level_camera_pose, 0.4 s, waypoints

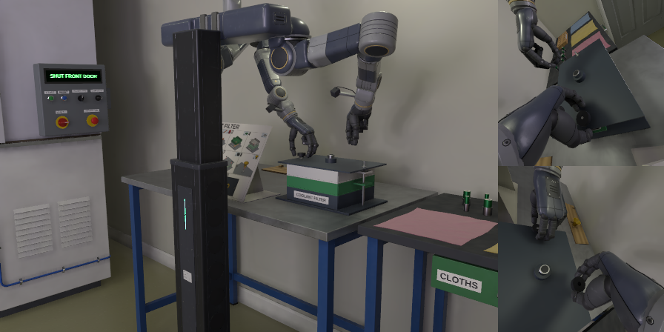R 363 192 1591, 0 100 0, -2 0 100, 23, tips 15 26 124, 24 64 126, 6 64 125, -10 43 56, -22 42 51. L 194 249 1693, -1 100 -1, -84 0 54, 45, tips 15 -17 124, 24 -77 125, 6 -77 125, -10 -41 66, -22 -39 60. Base. Camera 1270, 0 17 99, 100 1 0
R591548648500600500498500600023t500500500i500500500m500500500r500500500l500500500 L548562673499600499416500554045t500500500i500500500m500500500r500500500l500500500 B500500500

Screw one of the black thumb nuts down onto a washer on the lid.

R591548648500600500498500600008t502516496i498489497m500497499r500499501l501500501 L548562673500600499400500507045i501500500
